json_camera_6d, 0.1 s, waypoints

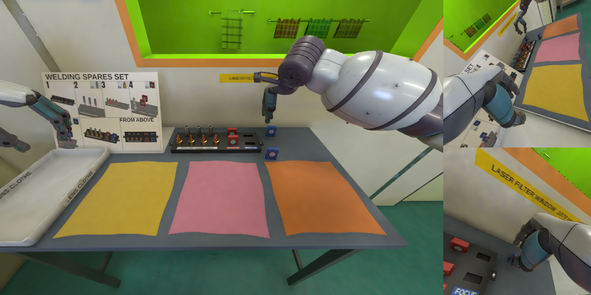R 185 -131 600, 0 71 70, 11 -70 71, 28, tips 21 34 153, 30 82 155, 5 82 155. L -446 -22 366, 0 77 64, -75 42 -51, 50, tips 21 -23 153, 30 -93 155, 5 -93 154. Base. Head 0 40. Camera 401, 0 -77 -64
{"right": {"position": [0.185, -0.131, 0.600], "rotation": [-0.994, -0.074, 0.082, 0.111, -0.697, 0.708], "gripper": 0.028, "thumb": [0.021, 0.034, 0.153], "index": [0.030, 0.082, 0.155], "middle": [0.005, 0.082, 0.155]}, "left": {"position": [-0.446, -0.022, 0.366], "rotation": [0.660, 0.482, -0.576, -0.751, 0.424, -0.505], "gripper": 0.050, "thumb": [0.021, -0.023, 0.153], "index": [0.030, -0.093, 0.155], "middle": [0.005, -0.093, 0.154]}, "base": [0.000, 0.000, 0.000], "head": [0.002, 0.700]}

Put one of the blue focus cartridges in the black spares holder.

{"right": {"position": [0.221, -0.116, 0.634], "rotation": [-0.994, -0.069, 0.080, 0.105, -0.700, 0.706], "gripper": 0.028, "thumb": [0.021, 0.034, 0.153], "index": [0.030, 0.082, 0.155], "middle": [0.005, 0.082, 0.155]}, "left": {"position": [-0.446, -0.022, 0.366], "rotation": [0.660, 0.482, -0.576, -0.752, 0.423, -0.506], "gripper": 0.049, "thumb": [0.021, -0.023, 0.153], "index": [0.030, -0.093, 0.155], "middle": [0.005, -0.093, 0.154]}, "base": [-0.001, 0.000, 0.000], "head": [0.005, 0.698]}
